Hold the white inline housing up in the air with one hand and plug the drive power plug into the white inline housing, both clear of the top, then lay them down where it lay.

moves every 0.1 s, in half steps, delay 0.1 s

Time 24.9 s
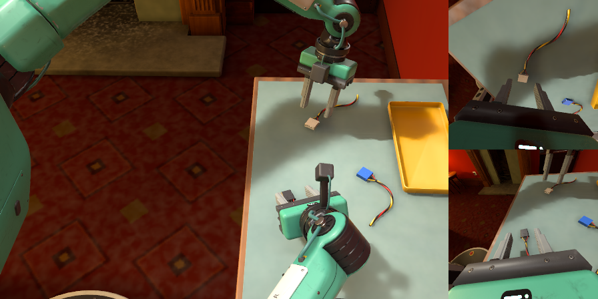C548 R521685387479554581597500525048e472663271 L539686443483596476582500442048e468588468

R493522516500494500493 L495522496499500498492e515500482
R490532519500494500500 L495530496e521500477
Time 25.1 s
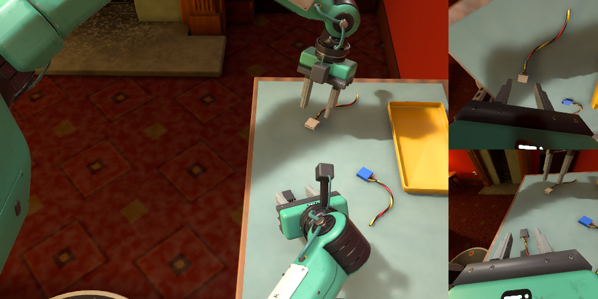C548 R521686388478554581596500526041e472664273 L539688442483596476582500442040e469588466

R490532519502494499500 L496528497e524498473
R492526511 L495522498502500499500e522498474
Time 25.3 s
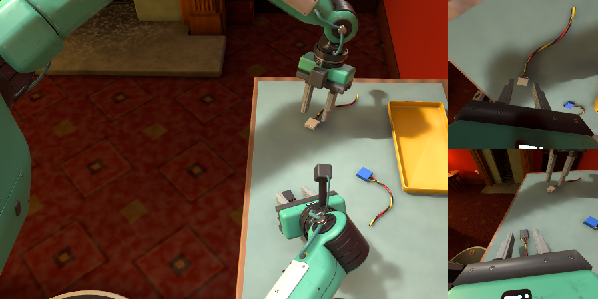C548 R520690391476554580596500529041e471665276 L539692442483595475582499442040e471587464

R496516505500498500495 L496512497502500499496e518498479
R497512499 L496506497e514500483
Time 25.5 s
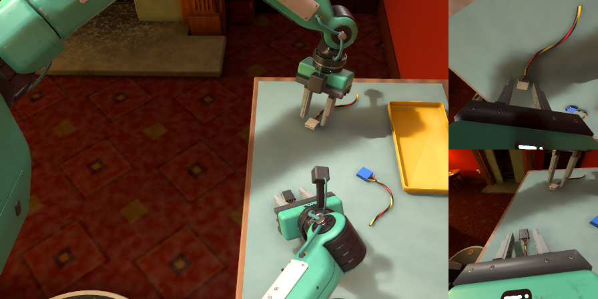C548 R519692392475554580595500530036e471666277 L538694442483596476582500442036e472586462

R497510499 L497506499e513504486
Le512506489
